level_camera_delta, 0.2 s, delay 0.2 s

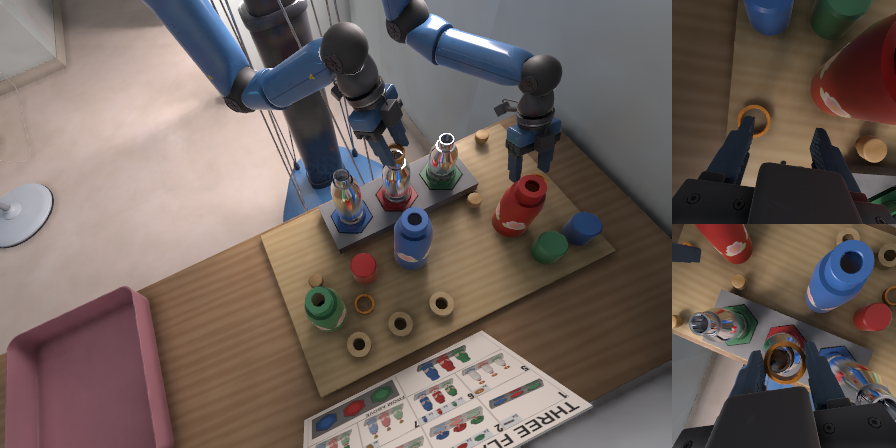R 26 586 441, 32 92 -22, -55 0 -83, 44. L 336 747 466, 13 92 -37, -94 -1 -34, 62. Base. Camera 829, -14 89 43, 99 15 0

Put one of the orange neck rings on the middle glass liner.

R505503509500500499496 L538528506500497499500 B500500500
